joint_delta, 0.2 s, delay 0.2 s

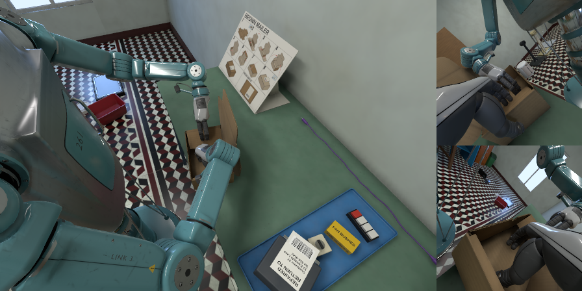R joints 37 22 -51 89 65 -68 -55, 407 -37 817, 4 1 -100, -10 100 1, 59, tips 12 11 124, 21 84 125, 4 85 125. L joints 47 24 -49 72 92 -77 -80, 449 85 857, -5 -19 -98, 26 94 -20, 50, tips 15 -14 124, 21 -79 125, 4 -79 125. Torso joints 354. Base. Camera 279 -422 1467, 26 55 -79, 89 -45 -2

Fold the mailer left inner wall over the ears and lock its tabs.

R492501503485511510480502t502499500i500500500m500500500 L504496491502485506511493t500495500i500505500m500501500 B500500500
